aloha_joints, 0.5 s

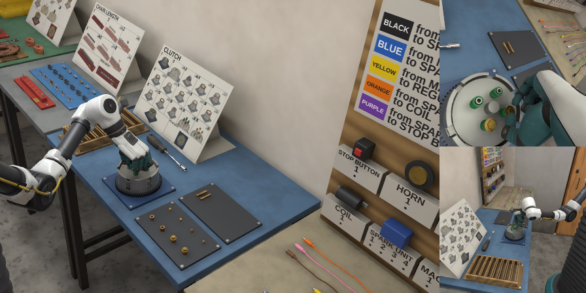R joints 33 0 75 -35 -105 82, 515 -325 951, 0 7 -100, -3 -100 -7, 6, tips 18 32 106, 18 62 108, 6 43 74, -10 40 65, -22 39 60. Torso joints 432. Base. Camera -544 -845 1852, 80 20 -57, 28 -96 7
[0.567, -0.001, 1.303, -0.602, -1.834, 1.427, 0.06, 0.018, 0.032, 0.106, 0.018, 0.062, 0.108, 0.006, 0.043, 0.074, -0.010, 0.040, 0.065, -0.022, 0.039, 0.060, 0.432, 0.000, 0.000, 0.000]

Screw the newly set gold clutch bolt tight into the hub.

[0.389, 0.100, 1.620, -0.291, -1.573, 0.695, 0.06, 0.018, 0.032, 0.106, 0.018, 0.061, 0.108, 0.006, 0.044, 0.074, -0.010, 0.040, 0.066, -0.021, 0.039, 0.059, 0.432, 0.000, 0.000, 0.000]
